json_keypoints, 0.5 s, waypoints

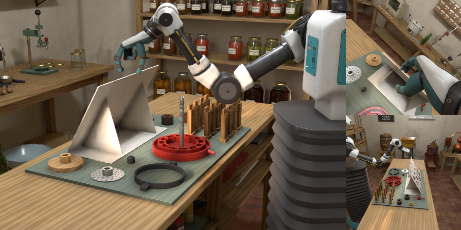R 609 -253 317, 11 5 -99, 96 -25 10, 46, tips 15 16 124, 24 77 125, 6 77 125, -10 40 67, -21 39 60. Base. Camera 581 1350 639, -7 -95 -29, -100 7 0
{"arm": {"points": [595.7, -259.2, 436.1, 577.6, -245.0, 313.8, 641.1, -261.8, 320.2], "thumb": [15.2, 16.3, 124.1], "index": [23.6, 77.3, 125.3], "middle": [6.0, 77.3, 125.2], "ring": [-9.9, 39.9, 66.6], "little": [-20.8, 39.1, 59.6]}, "base": [0.0, 0.0, 0.000]}

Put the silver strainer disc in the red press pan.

{"arm": {"points": [620.0, -169.3, 315.4, 598.6, -132.7, 198.4, 664.0, -141.2, 202.4], "thumb": [15.3, 16.0, 124.1], "index": [23.6, 77.9, 125.3], "middle": [6.0, 76.9, 125.2], "ring": [-10.0, 40.0, 66.7], "little": [-20.4, 39.1, 59.4]}}
